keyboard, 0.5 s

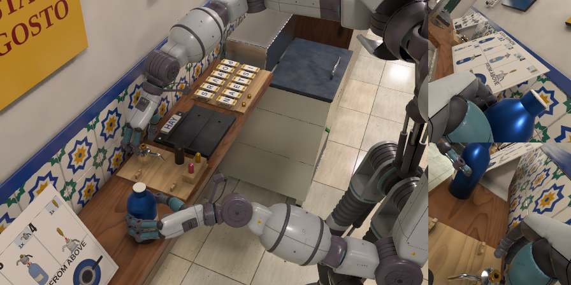R -199 931 1026, -7 100 6, -57 1 -82, 56, tips 22 20 154, 34 97 155, 9 97 154. L -165 911 735, -85 20 50, 51 1 86, 71, tips 22 -11 153, 30 -102 154, 6 -103 154. Base. Camera 1021, 2 67 74, 100 -3 0

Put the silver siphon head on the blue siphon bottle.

R> f40 s1 L> x15
